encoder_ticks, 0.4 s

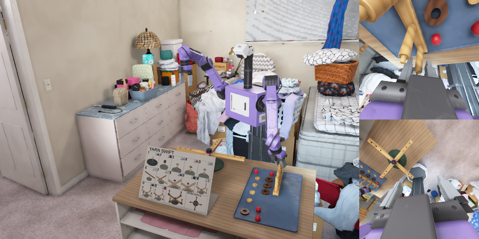R joints 153 9 43 55 27 -139 82, 498 -132 1338, 0 0 -100, 0 -100 0, 94. L joints 148 22 -38 121 -4 -50 -11, 233 481 887, -43 -4 -90, 8 -100 0, 34. Torso joints 753. Base. Camera 1498 1486 1770, -47 -81 -34, -85 52 -6
3787,2150,2541,2670,2359,467,2986,94,3728,2299,1619,3423,2003,1484,1918,34,753,0,0,2048

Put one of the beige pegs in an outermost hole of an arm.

3787,2150,2541,2669,2359,467,2986,94,3729,2298,1618,3423,2003,1483,1918,7,753,0,0,2048
